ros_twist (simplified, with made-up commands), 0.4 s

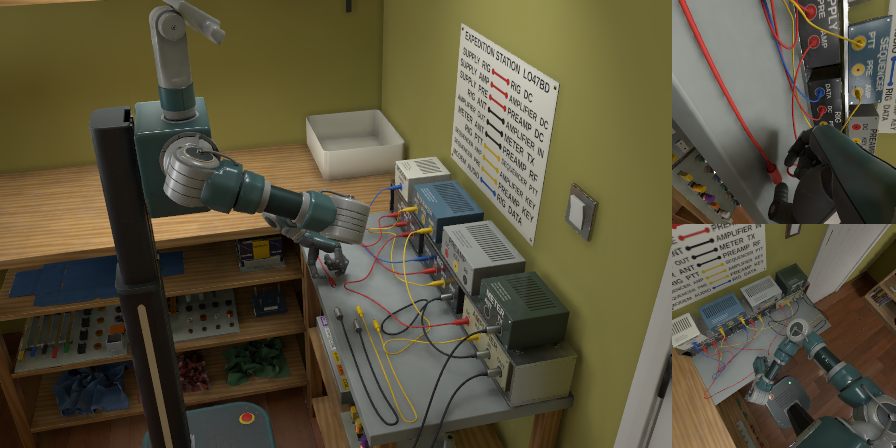R 380 -14 18, 4 -62 -78, 100 6 0, 11, tips 17 29 106, 17 66 108, 6 43 74, -10 41 66, -21 39 60. Base. Camera 72 -1411 1031, 19 84 -51, 97 -23 -1

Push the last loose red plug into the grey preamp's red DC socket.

twist: {linear: {x: 0.007, y: -0.005, z: -0.017}, angular: {x: -0.15, y: -0.01, z: 0.06}}
gripper: {position: 0.011}
thumb: {thumb_x: 0.000, thumb_y: 0.000, thumb_z: 0.000}
index: {index_x: 0.000, index_y: 0.000, index_z: 0.000}
middle: {middle_x: 0.000, middle_y: 0.000, middle_z: 0.000}
ring: {ring_x: 0.000, ring_y: 0.000, ring_z: 0.000}
little: {little_x: 0.000, little_y: 0.000, little_z: 0.000}
cmd_vel: {linear: {x: 0.000, y: 0.000}, angular: {z: 0.000}}
